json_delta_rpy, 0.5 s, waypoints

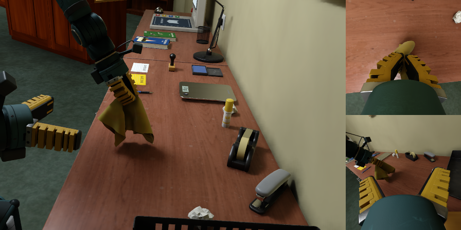R 545 -210 219, 78 62 -13, 61 -79 -8, 87. L 628 66 149, 54 -11 -83, -20 -98 0, 1. Camera 711 -714 497, 4 89 -45, 100 0 8

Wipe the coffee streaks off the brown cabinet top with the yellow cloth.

{"right": {"position": {"x": -0.1, "y": 0.0, "z": 0.1}}, "left": {"position": {"x": 2.0, "y": -6.0, "z": 0.0}, "rotation": {"roll": -0.2, "pitch": -0.1, "yaw": -0.4}, "grip": 0.01}}
